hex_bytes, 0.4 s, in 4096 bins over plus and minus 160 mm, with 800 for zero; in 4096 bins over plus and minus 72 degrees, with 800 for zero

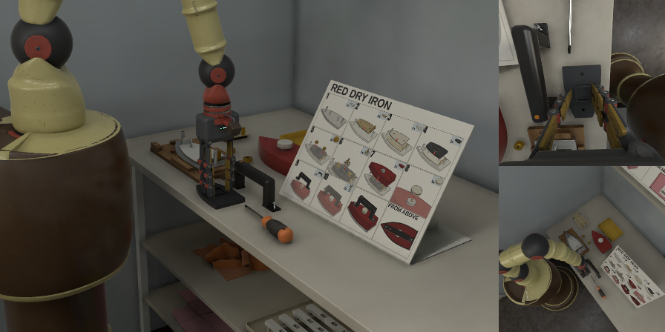R -68 669 1562, 1 100 0, -84 0 -55, 44. Base. Camera 701, 0 37 93, 100 -1 0

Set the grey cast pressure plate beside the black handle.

7FB7FC7CF800800800A98800800800
